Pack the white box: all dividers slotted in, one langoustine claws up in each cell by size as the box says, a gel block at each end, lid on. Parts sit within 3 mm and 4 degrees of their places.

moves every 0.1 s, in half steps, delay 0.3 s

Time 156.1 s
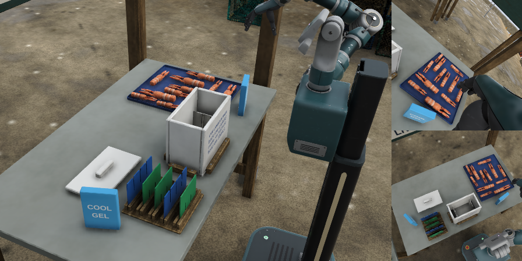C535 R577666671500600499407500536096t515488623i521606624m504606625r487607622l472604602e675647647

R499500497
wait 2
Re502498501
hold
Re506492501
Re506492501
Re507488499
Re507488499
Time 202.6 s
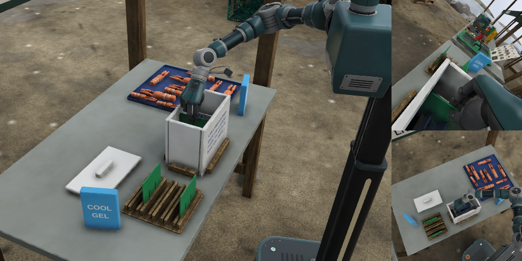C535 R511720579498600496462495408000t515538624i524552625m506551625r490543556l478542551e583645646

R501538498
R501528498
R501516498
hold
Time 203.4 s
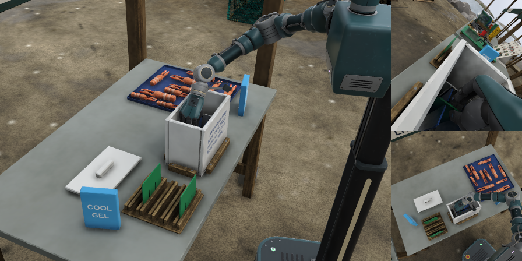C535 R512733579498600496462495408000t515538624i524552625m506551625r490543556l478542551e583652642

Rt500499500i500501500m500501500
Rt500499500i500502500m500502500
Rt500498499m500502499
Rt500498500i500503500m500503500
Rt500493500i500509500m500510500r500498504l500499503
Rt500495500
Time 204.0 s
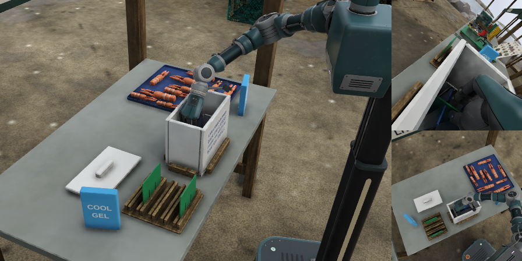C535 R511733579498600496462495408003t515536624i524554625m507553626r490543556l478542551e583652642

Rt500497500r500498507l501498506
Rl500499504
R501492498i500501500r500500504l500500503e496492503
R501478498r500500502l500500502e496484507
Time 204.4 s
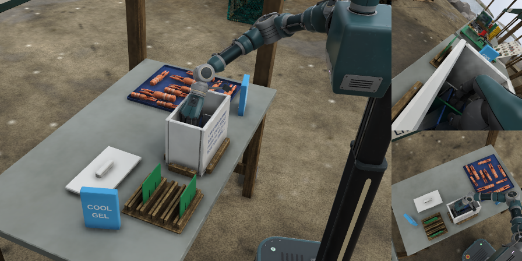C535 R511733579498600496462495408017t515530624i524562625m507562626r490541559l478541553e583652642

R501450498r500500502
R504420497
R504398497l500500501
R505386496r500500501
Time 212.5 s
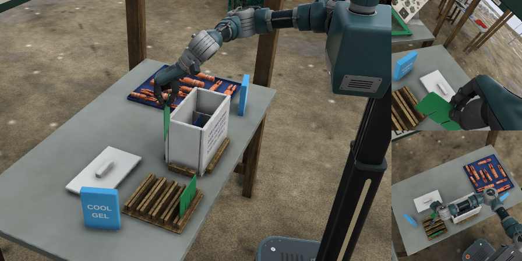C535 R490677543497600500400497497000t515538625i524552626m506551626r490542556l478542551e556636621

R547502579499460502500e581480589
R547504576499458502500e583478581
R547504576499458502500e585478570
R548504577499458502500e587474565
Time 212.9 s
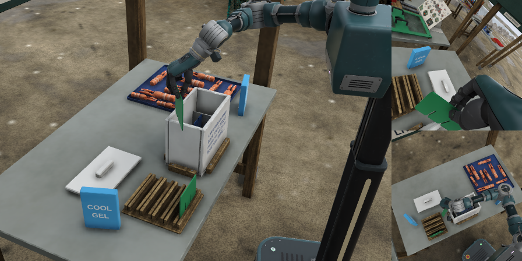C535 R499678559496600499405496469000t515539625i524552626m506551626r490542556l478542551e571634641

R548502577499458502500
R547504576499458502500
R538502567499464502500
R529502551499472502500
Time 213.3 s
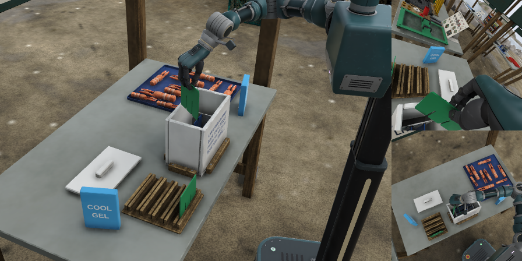C535 R510679577495600496420494440000t515538625i524552626m506551626r490542556l478542551e588629654

R519500527500482500500
R510500510
hold
hold
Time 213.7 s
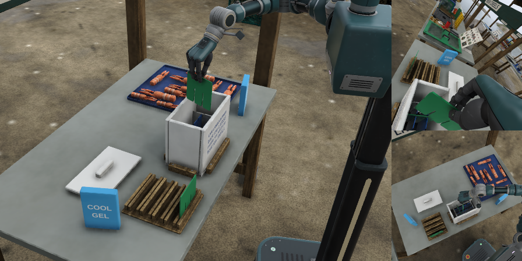C535 R516680589495600494433493426000t515538625i524552626m506551626r490542556l478542551e598627659

hold
hold
hold
R502500497
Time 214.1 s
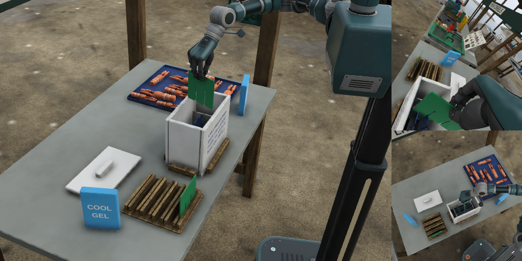C535 R516680589496600495434493425000t515538625i524552626m506551626r490542556l478542551e599627659

hold
R503500495
hold
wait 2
R502510497503498499500
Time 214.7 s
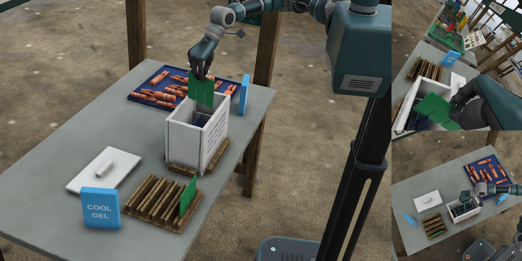C535 R516680589496600495434493425000t515538625i524552626m506551626r490542556l478542551e598627659

R500524496
R500542496503494499500
R502552497502490501500i498492497m500491495r500501500
R502556497502480501500
R502558497499470502500
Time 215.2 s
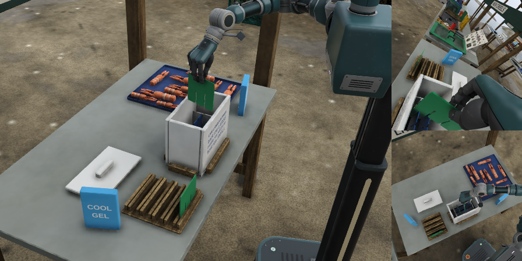C535 R516684589496600496435494424000t515538625i524552626m506551626r490542556l478542551e597629658

R499558497499464502500
R501556498500464500500e477522485
R501548498502474501500
R501542498502486501500
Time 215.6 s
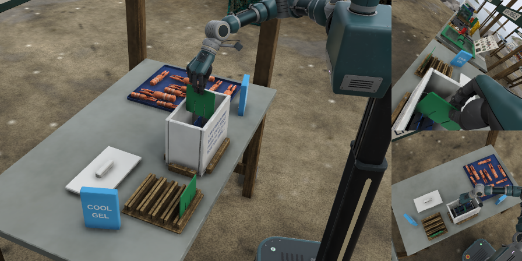C535 R516698589497600495453494412000t515538625i524551626m508551626r490543556l478542551e595634656

R504540497
R503542499
R501546498
R500550496
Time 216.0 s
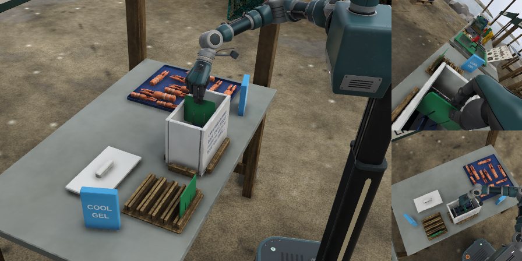C535 R516706589497600495462495408000t515538625i524551626m508551626r490543556l478542551e592637654

R502552497
R501554498
R501554498
R501554498
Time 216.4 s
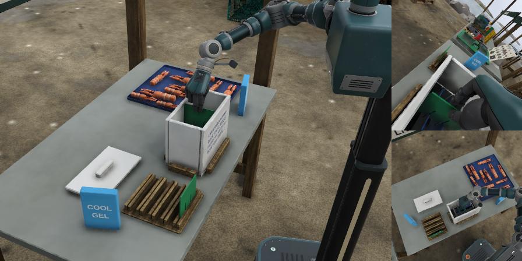C535 R516717589497600496462495408000t515538625i524551626m508551626r490543556l478542551e591642652

R501552498
R501548498e492520486
R501538498
R501528498
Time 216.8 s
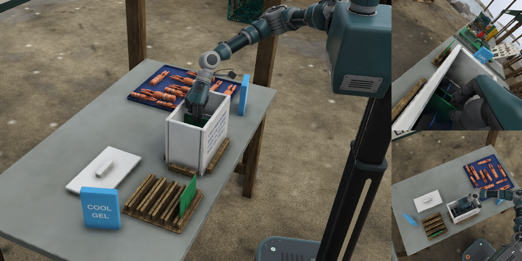C535 R516728589497600496462495408000t515538625i524551626m508551626r490543556l478542551e590648649

R501514498
hold
hold
hold
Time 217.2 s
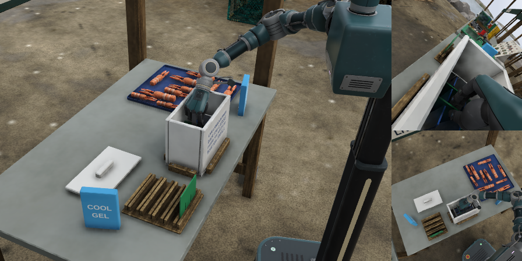C535 R516734588497600496462495408000t516538625i524551626m508551626r490543556l478542551e589650647

Rt500508498i499496499m499496498
Rt500501500i500499500m500499500
Rt500499500i500501500m500501500
Rt500499500i500502500m500502500
Rt500498499i500503499m500502499
Rt500498499m500503499
Rt500493500i500509500m500510500r500498503l500499503
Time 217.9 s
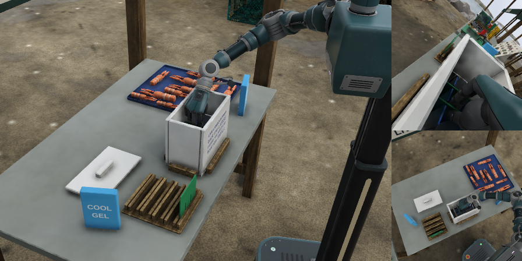C535 R516734589497600496462495408002t516536625i524553626m508553626r490543556l478542551e589650647

Rt499494500i500509500m499510500r500499503
Rt499497500r500498507l501498506
Rm499502500r500499505l500499503
Rr500500503l500500503
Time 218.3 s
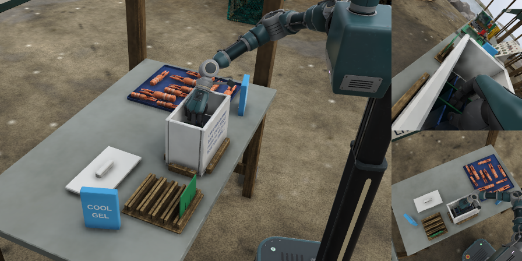C535 R516733589497600496462495408017t515530625i524562625m507563625r490542559l478541553e589650647

Rr500500502l500500502
R501492498r500500502
R501478498
R501450498r500499501l501500501
R504420497r500499501
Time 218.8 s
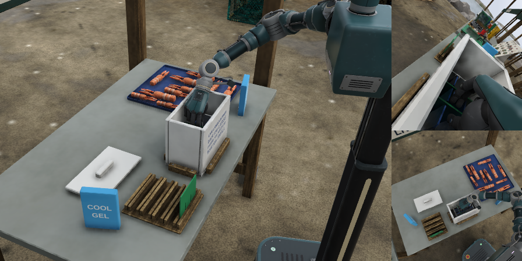C535 R516733589497600496462495408018t515530625i524563625m507564625r490541564l478540558e589650647

R504396497
R504384497l500499501e509446525
R501386482500506500500e504448521
R499396461501518498500e496458511
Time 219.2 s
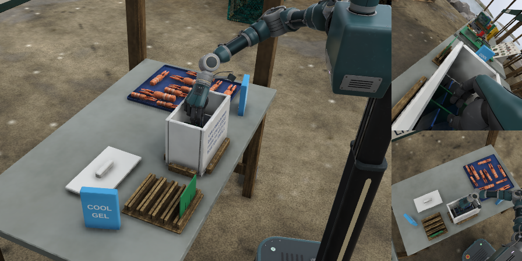C535 R516719589497600496462495408018t515530625i524563625m507564625r490540566l479540559e591644651

R497426432502532497500e482474499
R493462409502544497500e468500484
R492492390501552498500e457532467
R489502384501556498500e450554454
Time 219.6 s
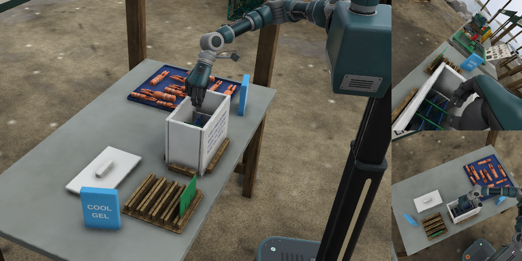C535 R515700584497600496454495411018t515530625i524563625m507564625r490540566l479539560e590635654

R489506384500558500500
R488514386500560500500
R489522388500560500500
R487532392500560500500
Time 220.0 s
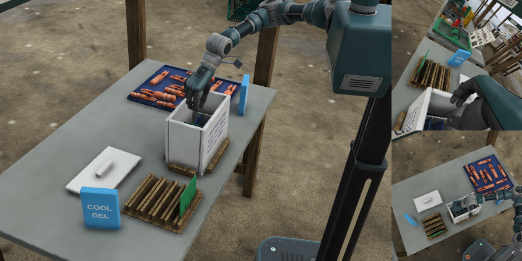C535 R513698560498600499423497436018t515530625i524563625m507564625r490540566l479539560e580644644

R490542396501560498500
R491552397501560498500e459568369
R492560399501560498500e467558362
R491566401501560498500e473544359
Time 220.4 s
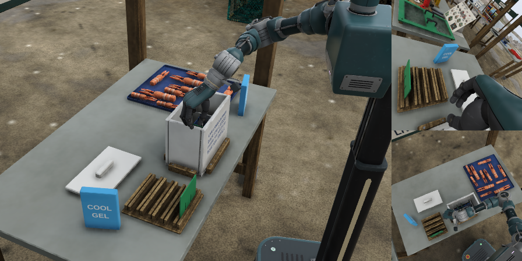C535 R511703541498600499406498467018t515530625i524563625m507564625r490540566l479539560e568659623

R490566403501558498500e482534355
R493564407501554498500e493526356
R496554417501548498500e495510374
R498538442500534500500e488490411
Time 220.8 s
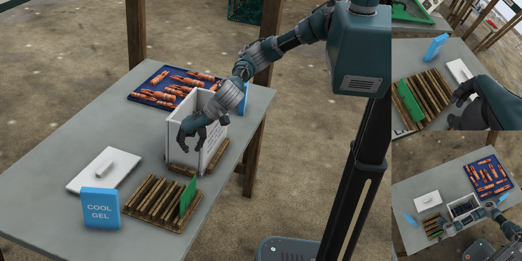C535 R509715521499600500400499508018t515530625i524563625m507564625r490540566l479539560e563669594

R496522466499520502500e485482448
R498510487500510500500
hold
hold
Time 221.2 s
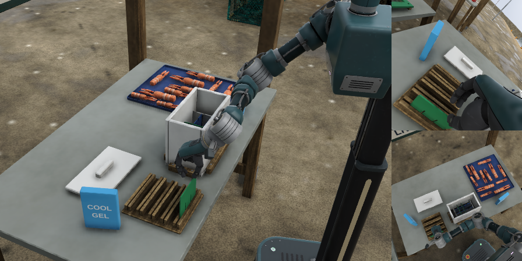C535 R507725506500600500407500537018t515530625i524563625m507564625r490540566l479539560e561668575

hold
hold
hold
R502500501
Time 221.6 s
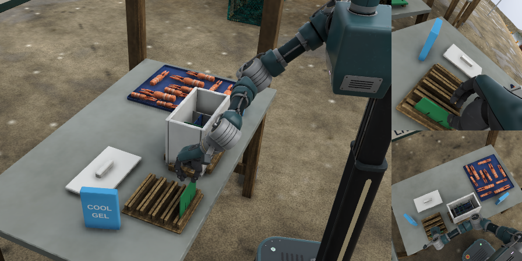C535 R507725505500600500408500539018t515530625i524563625m507564625r490540566l479539560e561668574

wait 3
R501508498
R501518498
R500532496
R500538496499502502500
R502534497
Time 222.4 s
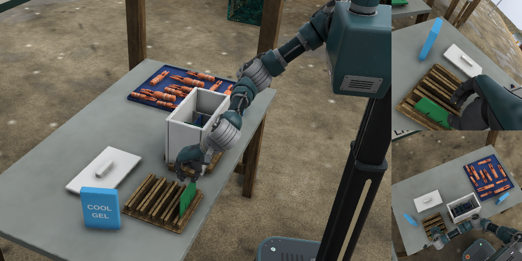C535 R507728505500600500408500538018t515530625i524563625m507564625r490540566l479539560e561669573

R503526499
hold
hold
hold
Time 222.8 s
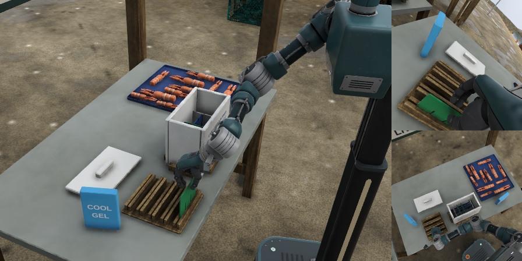C535 R507734505500600500408500539018t515530625i524563625m507564625r490540566l479539560e563671571

hold
Rt500503500i500498500m500497500
Rt500506500i500496500m500495500
Ri500496500m500494500
Rt500505500i500495500m500494500
Rt500505500i500495500m500494500
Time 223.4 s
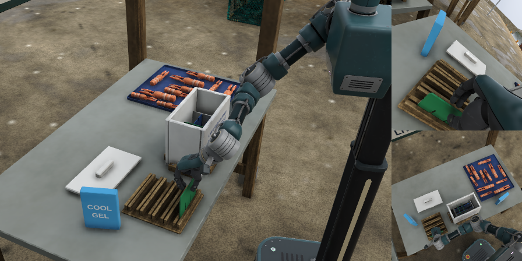C535 R507734505500600500408500539013t515533625i524562625m507561626r490540566l479539560e563671571

Rt500505500i499495500m500494500
Rt500505500i499495500m500495500
Rt500500499i500495500m500499499
Rt501506498i500499499m499497498
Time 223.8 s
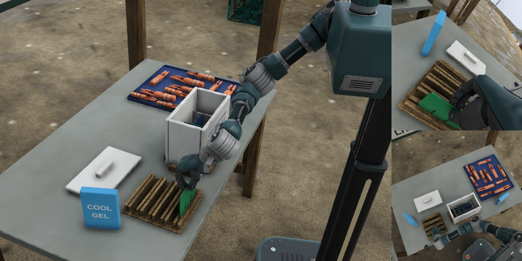C535 R507734505500600500408500539002t515538625i524556625m507555626r490540566l479539560e563671571

Rt501512496i499498498m499494497r500501498l500501498
Rt502518494i498496498m499492497r500500497l501500497
Ri498494498m499492496r500500497l501500497
Rt501515495r500500497l501501497
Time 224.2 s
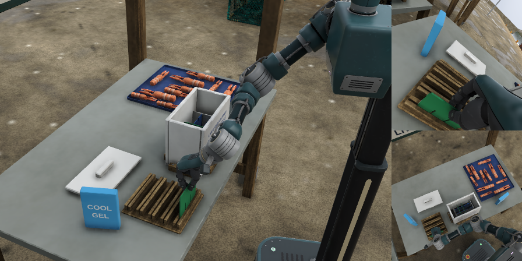C535 R507734505500600500408500539000t515538625i524553625m506553626r490540566l479539560e563671571

R501486498m500491495r500500497l501500498
R501468498r500500497l500500498
R501438498r500500497l500500498e481480514
R503414499e471468518
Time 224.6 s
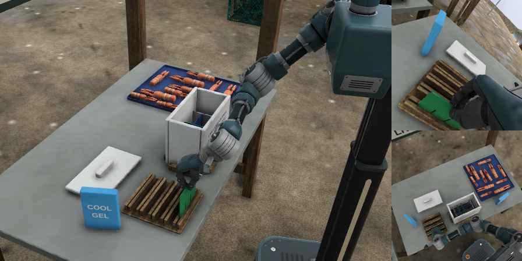C535 R507734505500600500408500539000t515540625i523554625m506553626r490540562l479540556e563671571

R502394501r500501498l500501498e457448520
R502386501e451432518
R503382499e448422515
R504382497501498498500t501515494m498492496r499501499l500501499e448410512
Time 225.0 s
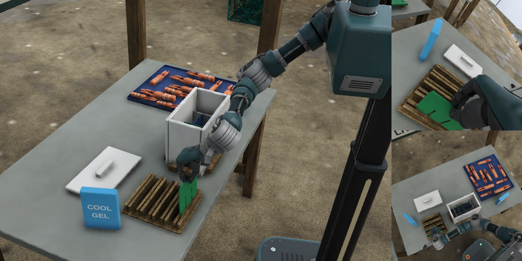C535 R507721505499600500408500539000t515540625i523554625m507553626r491540559l479540553e558665575

R503382502e450400516
R505384512500494500500e458398527
R507396536500486500500r500501499e469406556
R512416564502476501500e485430588
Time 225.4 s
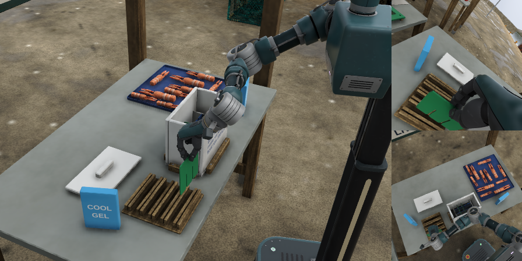C535 R507695505500600500408500539000t515540624i523554625m506553626r490541557l478541552e548647578

R514448586502468501500e504462612
R516474598501464503500e521478631
R517494601499462502500
R517500601499460502500e552500637
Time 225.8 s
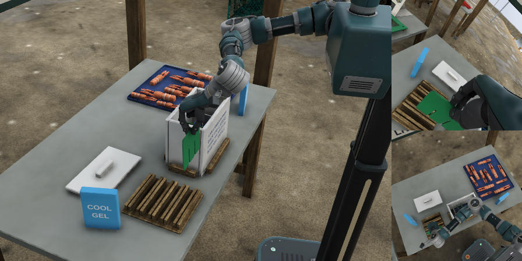C535 R508678516499600500403499525000t515540624i523554625m506553626r490542556l478542551e544633593

R516504598502460501500e564506632
R515504600501460503500e575498624
R516504598501462503500e582484619
R516504598499462502500
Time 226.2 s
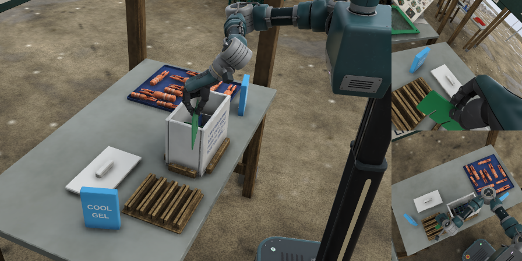C535 R511677534498600499400498501000t515540624i523554625m506553626r490542556l478542551e554632620

R516504598499462502500
R516502598499460502500
R516502598501460503500
R516502598501460503500
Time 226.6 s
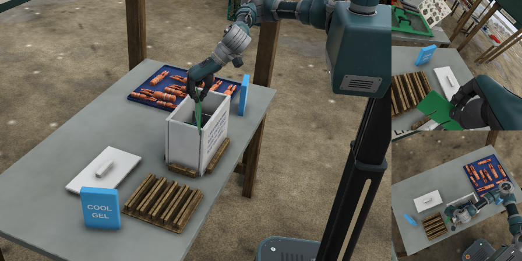C535 R514678555496600499403496474000t515540624i523554625m506553626r490542556l478542551e571629643

R515504600499460502500
R515504600499460502500t500514495r500501499
R513502596499462502500
R513500587498464503500
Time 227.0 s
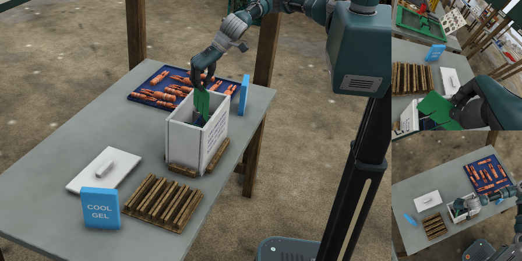C535 R517679575496600497414495449000t515540624i523554625m506553626r490542556l478541551e592624657

R511500566499472502500e545488514
R509500542499480502500e526492507
R506500517e508492502
R503500504e502498501
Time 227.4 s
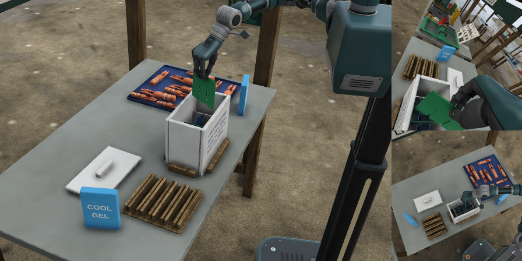C535 R519680595495600495429493430000t514540624i523554625m506553626r490543556l478542551e605621661

hold
hold
hold
hold
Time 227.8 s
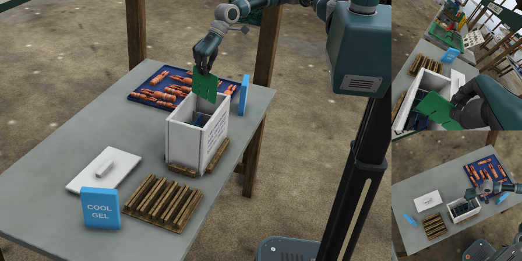C535 R520680599495600494434492425000t514540624i523554625m506553626r490543556l478542551e606620662

hold
R503500495
hold
hold
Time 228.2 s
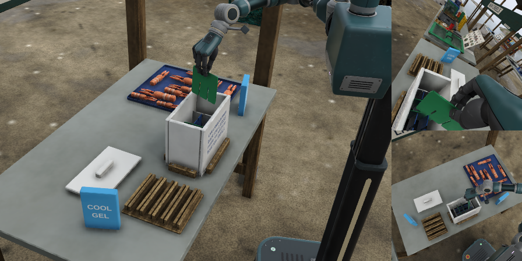C535 R520680599495600494434492425000t514540624i523554625m506553626r490543556l478542551e606620662

hold
R502508497501494498500
R501518498500490496500
R501536498500490496500
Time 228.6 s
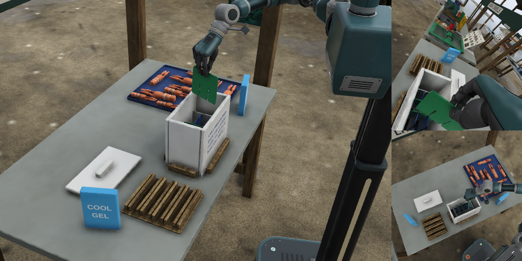C535 R520680599495600494434492425000t514540624i523554625m506553626r490543556l478542551e606620662

R501548498501492498500
R504558497502482501500
R502558497502470501500
R501560498500464500500
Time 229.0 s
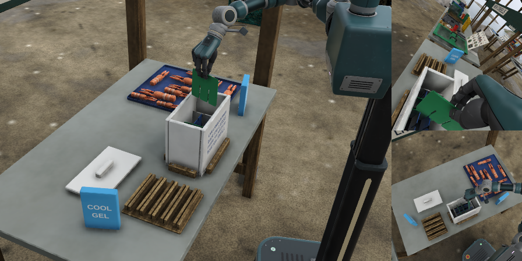C535 R520687599498600494439494421000t514540624i523554625m506553626r490543556l478542551e604622661

R499558497500464500500
R501552498500472500500
R502544497500482500500
R502540497
